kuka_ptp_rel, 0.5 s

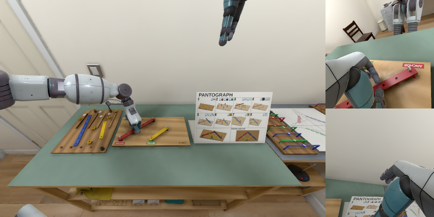R joints 137 29 -74 101 77 -105 74, 689 -14 528, 0 0 -100, 99 -11 0, 119, tips 21 -14 152, 30 130 154, 6 130 155. L joints 122 67 -118 101 128 -70 -97, 567 351 25, -4 2 -100, 44 90 0, 7, tips 24 -38 134, 27 -74 136, 9 -56 78. Torso joints 455. Base. Camera 209 30 573, 72 27 -63, 35 -94 0

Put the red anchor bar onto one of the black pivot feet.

R: PTP_REL {A1 0.04, A2 0.02, A3 0.03, A4 0.10, A5 0.04, A6 -0.05, A7 0.08}
L: PTP_REL {A1 0.87, A2 1.07, A3 0.52, A4 0.96, A5 -0.10, A6 -0.51, A7 1.56}
L: GRIP(14.5)
L: SET_thumb({thumb_x -0.8, thumb_y 14.1, thumb_z 3.7})
L: SET_index({index_x -2.4, index_y -15.7, index_z 3.8})
L: SET_middle({middle_x 0.0, middle_y 1.0, middle_z 7.1})
